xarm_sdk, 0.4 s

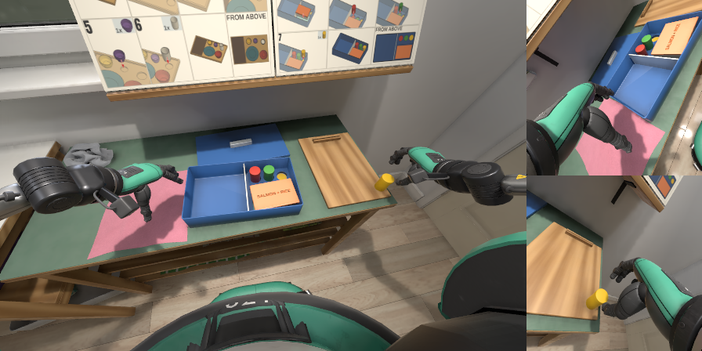R 396 -465 121, 25 -6 -97, 95 -20 26, 52, tips 15 13 124, 24 80 125, 7 80 125, -10 40 66, -22 39 59. L 383 202 144, 0 0 -100, -87 50 0, 96, tips 15 12 123, 21 -106 124, 4 -106 125, -13 -107 122, -28 -104 102. Base. Head -8 49. Camera 113 -11 567, 58 -9 -81, -14 -99 1
right.set_servo_cartesian([396.2, -465.3, 121.1, 165.1, 0.1, 78.0])
right.set_gripper_position(459)
right.move_thumb(15.2, 13.4, 124.4)
right.move_index(24.0, 79.9, 125.0)
right.move_middle(6.6, 80.5, 125.2)
right.move_ring(-9.6, 40.2, 65.8)
right.move_little(-21.6, 39.1, 59.5)
left.set_servo_cartesian([383.2, 201.6, 143.6, 179.9, 0.1, -119.9])
left.set_gripper_position(850)
left.move_thumb(15.1, 12.0, 123.1)
left.move_index(21.1, -105.7, 124.2)
left.move_middle(4.0, -106.2, 125.3)
left.move_ring(-12.5, -106.9, 121.6)
left.move_little(-28.1, -104.4, 102.2)
base.move(0.0, 0.0, 0.0)
head.move(-8.0, 49.0)

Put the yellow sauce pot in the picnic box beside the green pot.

right.set_servo_cartesian([397.6, -466.6, 117.5, 165.1, 0.3, 77.9])
right.move_thumb(15.3, 13.0, 124.3)
right.move_index(24.0, 79.5, 125.5)
right.move_middle(6.6, 81.3, 125.6)
right.move_ring(-9.7, 40.1, 65.8)
right.move_little(-21.5, 39.1, 59.5)
left.set_servo_cartesian([383.4, 201.9, 143.5, 179.9, 0.1, -119.9])
base.move(-0.1, -0.1, 0.0)
head.move(-8.2, 48.9)
